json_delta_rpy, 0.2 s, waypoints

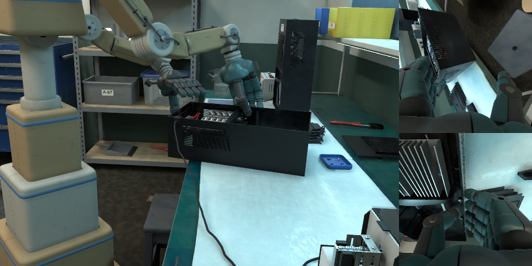R 609 -374 900, 15 -31 -94, 86 51 -3, 0, tips 0 -14 180, 43 9 183, 14 9 183, -14 9 183, -43 9 183. L 511 -133 868, -14 -80 -59, 10 58 -81, 156, tips 0 97 180, 43 -93 183, 14 -93 183, -14 -93 183, -43 -93 183. Camera -424 -1274 1225, 63 71 -30, 75 -66 2

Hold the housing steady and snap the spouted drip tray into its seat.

{"right": {"position": {"x": 6.8, "y": 7.8, "z": 0.8}, "rotation": {"roll": 0.7, "pitch": -0.8, "yaw": 0.5}, "thumb": {"thumb_x": 0.0, "thumb_y": 26.5, "thumb_z": -14.0}, "index": {"index_x": 0.0, "index_y": -10.0, "index_z": -4.7}, "middle": {"middle_x": 0.0, "middle_y": -10.9, "middle_z": -4.7}, "ring": {"ring_x": 0.0, "ring_y": -11.0, "ring_z": -4.7}, "little": {"little_x": 0.0, "little_y": -11.0, "little_z": -4.8}}, "left": {"position": {"x": 0.1, "y": -2.1, "z": -3.1}, "rotation": {"roll": 0.2, "pitch": 0.0, "yaw": 0.2}}}
